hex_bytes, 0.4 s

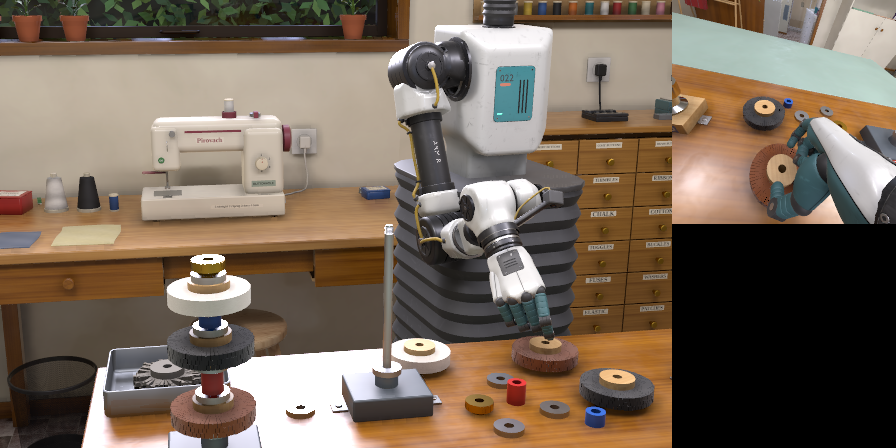R 324 498 1254, 40 91 -3, -8 0 -100, 34, tips 15 14 110, 15 81 111, 6 44 74, -10 40 66, -22 39 59. Base. Camera 551, 0 25 97, 100 0 0

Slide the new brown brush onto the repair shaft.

7B18118DA800800800A5A800800800800800800800800800800800800800800800800800800
